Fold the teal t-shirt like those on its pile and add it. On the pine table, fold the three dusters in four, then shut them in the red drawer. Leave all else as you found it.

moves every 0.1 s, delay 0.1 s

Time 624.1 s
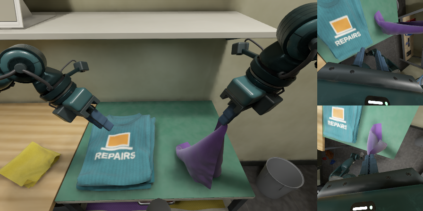C540 R541568318478596518586510550002e619536283 L465579324547588508577464448032e378541278 E500540

hold
hold
R500497500 L501501499502501498500
R499494500500499500500 L501502499504503496500
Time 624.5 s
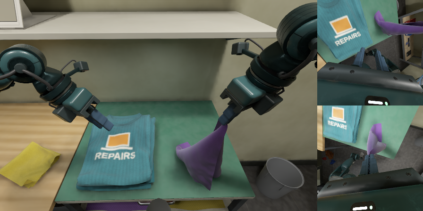C540 R541567318478596518586510550002e619536283 L465579324547588508577463448032e378541278 E500540

R498489499 L502503499506505494500
R497484498500498501500 L503505499509506491503
R497482499501498501500 L503506499510507489500
R497482499501498501500 L504505498510508489500
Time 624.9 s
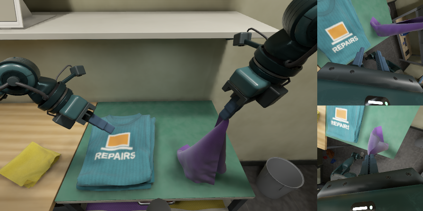C540 R540562317477596517585511552002e619534284 L466581323557581513568462438035e375543273 E500540

R496482499500498501500 L504505498511508489500
R496482499500497501500 L504505498511508488500
R497482499 L503505498510508488500
R497482499500498501500 L503505498510507489500
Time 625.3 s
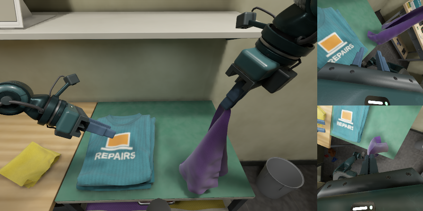C540 R539554317475595518583512555002e617531285 L468583322573567517552462424035e372547265 E500540

R496482499501498502500 L503505498511507489500
R497482499501498502500 L503505498510508489500
R497482499500498501500 L503505498510508489500
R497482499500498501500 L503505497511507489500
